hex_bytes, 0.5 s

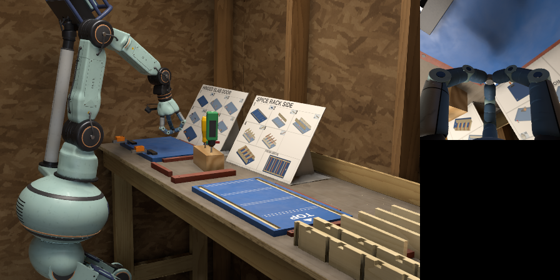R -152 446 2434, 22 96 17, 68 -28 68, 10, tips 0 -13 132, 11 6 132, -11 6 131. Base. Camera 548, 0 19 98, 100 0 0

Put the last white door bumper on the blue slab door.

CEAB798DA9658718E9FFF8008008008008008007F87FD812800800800
